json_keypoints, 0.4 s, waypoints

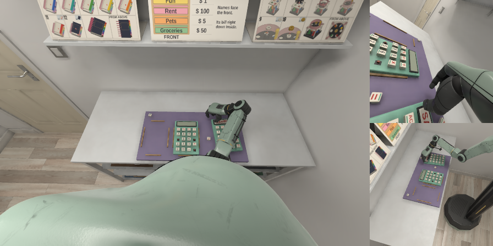R 672 17 936, 9 6 -99, 33 94 9, 21, tips 19 28 149, 20 84 151, 8 52 90, -13 48 80. Base. Camera 96 21 1754, 50 16 -85, 31 -95 0
{"arm": {"points": [660.9, 9.5, 1055.1, 665.5, -2.4, 934.1, 678.9, 35.8, 937.6], "thumb": [19.1, 28.4, 148.8], "index": [20.3, 83.8, 150.5], "middle": [8.1, 52.4, 89.6], "ring": [-13.3, 48.2, 79.8]}, "base": [0.0, 0.0, 0.000]}

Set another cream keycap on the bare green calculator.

{"arm": {"points": [741.7, -47.4, 1043.2, 748.0, -64.7, 922.9, 771.5, -32.0, 926.2], "thumb": [19.2, 28.7, 148.7], "index": [20.2, 83.4, 150.5], "middle": [8.1, 52.6, 89.7], "ring": [-13.3, 48.2, 79.9]}}
